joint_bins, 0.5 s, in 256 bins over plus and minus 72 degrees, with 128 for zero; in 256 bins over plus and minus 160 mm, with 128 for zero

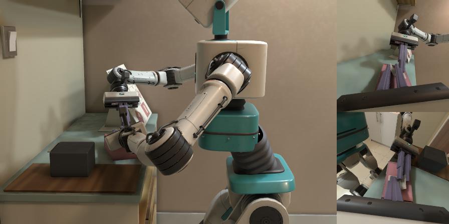R joints 66 44 -69 100 -65 75 -66, 391 -50 73, -30 66 -69, 91 42 1, 0. L joints 42 53 -76 121 -19 0 -88, 416 -23 79, 38 -91 -13, -85 -41 34, 16. Torso joints 288. Base. Camera 104 1290 412, 10 -98 -19, -99 -10 1

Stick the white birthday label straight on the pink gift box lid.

128 128 128 128 128 128 128 0 131 129 127 127 129 129 129 33 128 128 128 128
